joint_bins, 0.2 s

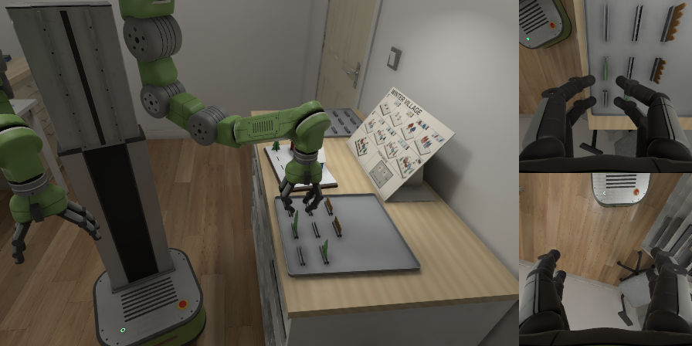R joints -14 -49 90 78 105 165 29, 367 -125 1006, 0 0 -100, 0 100 0, 126, tips 18 -74 147, 18 74 147, -18 74 147, -18 -74 147. L joints 33 1 61 51 119 149 -27, 472 450 979, 0 0 -100, 39 92 0, 28, tips 19 22 146, 18 -22 147, -18 -22 146, -18 22 146. Torso joints 774. Base. Camera 982 42 1524, -72 40 -57, 46 89 3

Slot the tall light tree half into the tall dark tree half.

128 128 128 128 128 128 128 255 128 128 128 128 128 128 128 128 128 128 128 128 128 129 127 128 128 128 129 58 128 128 128 128 128 128 128 128 128 128 128 128 128 128 128 128
